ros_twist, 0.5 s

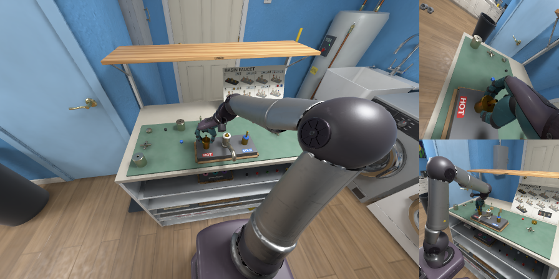R 486 99 93, -1 0 -100, 39 92 -1, 32, tips 14 23 124, 25 69 125, 6 71 125, -10 41 61, -21 40 54. Base. Head -7 46. Camera 21 143 580, 69 -9 -72, -13 -99 0

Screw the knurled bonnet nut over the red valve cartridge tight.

twist: {linear: {x: 0.000, y: 0.002, z: -0.001}, angular: {x: -0.01, y: -0.01, z: -1.30}}
gripper: {position: 0.017}
thumb: {thumb_x: 0.000, thumb_y: -0.011, thumb_z: 0.007}
index: {index_x: 0.000, index_y: 0.004, index_z: 0.001}
middle: {middle_x: -0.001, middle_y: 0.003, middle_z: 0.002}
ring: {ring_x: -0.001, ring_y: 0.002, ring_z: -0.005}
little: {little_x: -0.001, little_y: 0.003, little_z: -0.005}
cmd_vel: {linear: {x: 0.000, y: 0.000}, angular: {z: 0.000}}
head: {pan: 0.00, tilt: 0.00}
